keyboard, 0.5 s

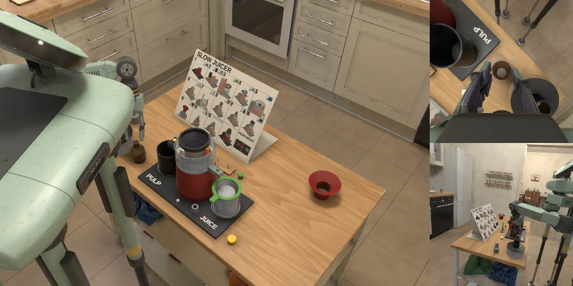R -297 969 1046, 2 94 -35, -100 1 -4, 40. Base. Camera 1100, 0 70 72, 100 1 0

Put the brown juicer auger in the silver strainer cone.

> a1 f13 w2
